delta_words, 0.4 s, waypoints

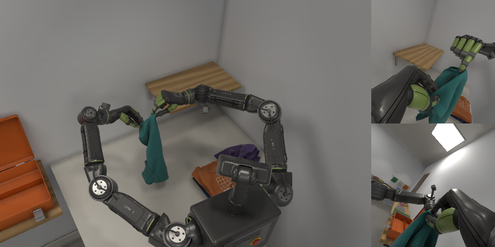R -83 956 1037, -74 59 -32, -54 -81 -23, 0, tips 19 40 123, 16 56 125, 6 45 62, -10 43 56, -22 42 51. L -147 1020 1040, 80 58 -18, -29 10 -95, 6, tips 15 -36 124, 21 -56 126, 4 -56 125, -13 -56 122, -28 -57 109. Base. Camera 1429, 3 70 72, 100 -5 0

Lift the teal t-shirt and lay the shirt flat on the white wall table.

R right 0t498514494i503485493m500499501r500500500l500500500 L away 2 tipaway 0 close 6t500493500i500509499m500508500r500509500l500509500 B500500500
